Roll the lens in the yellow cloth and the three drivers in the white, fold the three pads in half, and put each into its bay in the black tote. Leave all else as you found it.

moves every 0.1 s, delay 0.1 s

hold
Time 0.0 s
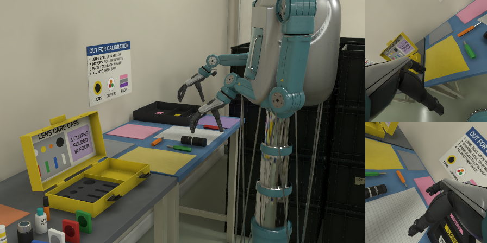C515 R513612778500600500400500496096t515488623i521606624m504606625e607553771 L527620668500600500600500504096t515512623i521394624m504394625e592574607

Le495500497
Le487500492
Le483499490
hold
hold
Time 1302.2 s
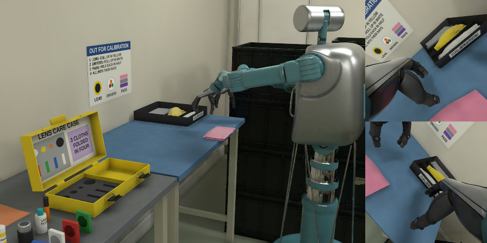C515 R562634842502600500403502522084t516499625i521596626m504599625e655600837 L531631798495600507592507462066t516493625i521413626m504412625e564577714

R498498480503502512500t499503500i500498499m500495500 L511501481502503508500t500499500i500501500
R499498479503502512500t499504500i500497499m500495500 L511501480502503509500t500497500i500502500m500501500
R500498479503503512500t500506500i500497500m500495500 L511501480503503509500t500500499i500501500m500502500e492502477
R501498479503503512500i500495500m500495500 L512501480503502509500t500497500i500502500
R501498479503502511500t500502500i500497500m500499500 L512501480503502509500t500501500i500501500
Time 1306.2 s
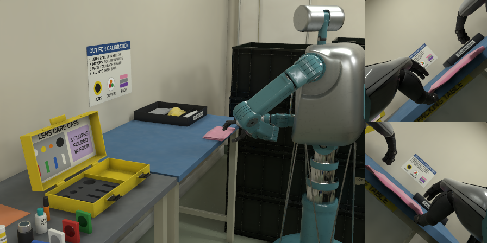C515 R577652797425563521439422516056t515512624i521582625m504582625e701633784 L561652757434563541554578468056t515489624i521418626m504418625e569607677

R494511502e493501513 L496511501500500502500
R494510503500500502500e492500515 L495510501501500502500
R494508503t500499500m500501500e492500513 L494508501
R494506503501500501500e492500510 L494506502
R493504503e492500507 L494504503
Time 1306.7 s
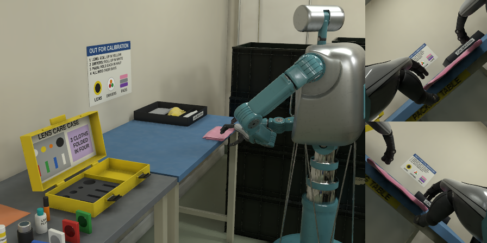C515 R574657799423561521442420516059t515510624i521584625m504584625e696633790 L558657758432561541552579468059t515490624i521416626m504416625e570609678

R492503504e491500505 L492503503
R490502504e490501504 L490502504501500501500
R489502504t500501500i500499500e489501503 L489501504t500499500
R489501504m500499500e489500503 L490501505500500500500i500501500m500501500
R491501504m500499500e491500503 L490501504i500502500m500502500
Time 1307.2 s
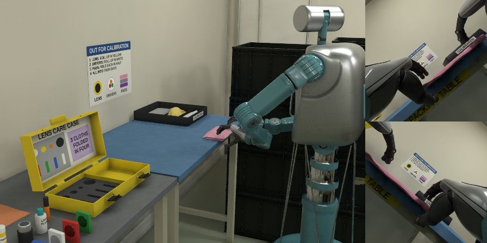C515 R569658801423560521442420516059t515510624i521584625m504584625e691633793 L553658760432560542551580469059t515490624i521416626m504416625e570608679

R493500503t500505500i500497500m500498500e493500502 L493501503t500496500
R495501502500500501500t500502500i500498500m500498500e495500501 L495500502t500498500m500502500
Rt500503500i500498500e498500501 Lt500497500i500502500
R500500500t500507500i500495500m500497500 Lt500493500i500505500m500503500
R501498500t499500500i501500500m500499500 L501499500t501500500i501500500m500501500
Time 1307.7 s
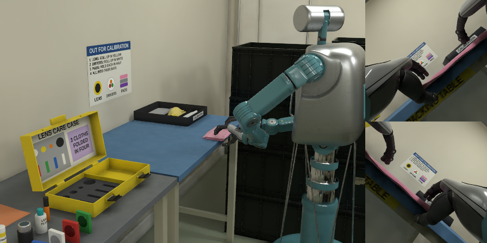C515 R566659802422559521443420516053t515513624i521581625m504582625e688633794 L550659761432560541552580469053t515487624i521419626m504418625e570608680

R502498499t500506500i500496500m500497500 L502498500t500494499i500504499m500503499
Rt500501500i500498500 L502498500500500501500t500499500i500502500m500502500
R501499499t500504500i500495500m500495500 L501498499t500496500i500505500m500505500
R502498499t500503500i500495500m500495500 L502499499t500497500i500504500
R502498499t500504500i500495500m500495500 L502499499t500496500i500505500m500505500
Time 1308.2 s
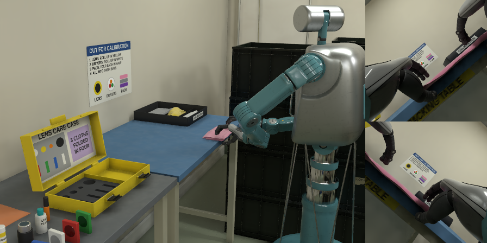C515 R567658802422559521443420516043t515519624i521576625m504577625e689633794 L551658761431560541551580469042t515481624i521424625m504423625e570608680

R502498499t500504500i500496500m500495500 L502498500t500496500i500505500m500505500
R502498499t500505499i500496499m500498499 L502498500i500504500m500505500
Rt501513497i500491498m500495498 Lt499500500i500501500m500501500
R501499499t500499500i501500500m499500500 L501499499t500494499i500504499m500502499
Rt500505499i500497500m500498500 Lt500499500i500501500m500502500
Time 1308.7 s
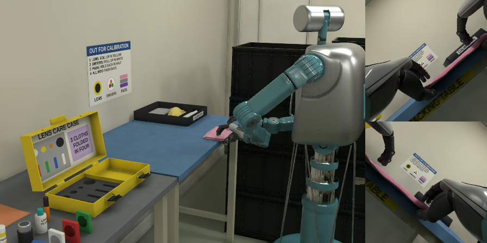C515 R568657801422560521443420516025t516529623i521566624m504570624e690633792 L552657761431560541551580469033t515477624i521430625m504429625e570608680

Rt499496501i500503501m500500501 Lt500497500i500502500m500501500
Rt500501500i500499500 L500500500t500493499i500505500m500503500
Rt500507499i500496499m500498500 Lt500499500i501500500m500500501
Rt500498501i500501500m500499500 Lt500502500i500498500
Lm500499500
hold
